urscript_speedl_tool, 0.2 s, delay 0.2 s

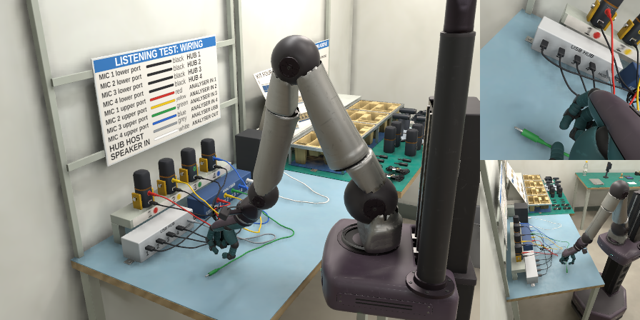R -81 694 1112, -12 98 -12, -71 0 70, 9, tips 18 30 107, 18 64 108, 7 43 74, -10 40 66, -22 39 60. Base. Camera 729, -2 35 94, 100 4 0

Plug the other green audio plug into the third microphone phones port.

speedl(in_tool([0.020, -0.001, 0.073, 0.00, -0.01, 0.04]), a=5)
rq_move(232)
set_thumb([0.000, 0.000, 0.000])
set_index([0.000, 0.000, 0.000])
set_middle([0.000, 0.000, 0.000])
set_ring([0.000, 0.000, 0.000])
set_little([0.000, 0.000, 0.000])
set_base([0.000, 0.000, 0.00])
